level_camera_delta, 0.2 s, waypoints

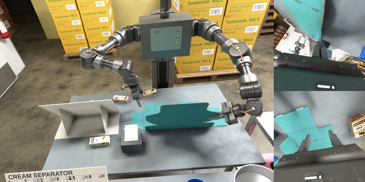R -51 814 875, 21 98 -1, 6 0 100, 60. L 343 757 647, -76 59 26, -11 27 -96, 2. Base. Camera 1685, -6 63 77, 100 9 0

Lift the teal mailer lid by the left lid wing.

R500500500 L500500500500500500533
